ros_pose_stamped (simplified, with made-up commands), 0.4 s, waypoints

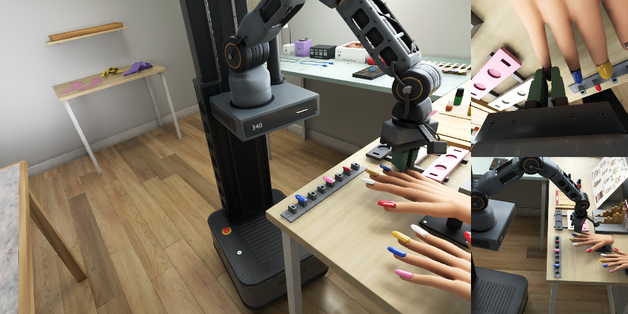R 546 144 867, 0 1 -100, -25 -97 -1, 10. Base. Camera 913 -391 1271, -81 28 -51, 41 90 -15
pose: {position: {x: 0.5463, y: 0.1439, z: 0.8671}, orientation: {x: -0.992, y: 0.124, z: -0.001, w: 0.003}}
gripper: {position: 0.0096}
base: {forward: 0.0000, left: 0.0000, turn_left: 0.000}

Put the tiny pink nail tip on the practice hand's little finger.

pose: {position: {x: 0.5460, y: 0.1436, z: 0.8669}, orientation: {x: -0.992, y: 0.124, z: 0.000, w: -0.001}}
gripper: {position: 0.0246}
base: {forward: 0.0001, left: 0.0000, turn_left: 0.000}
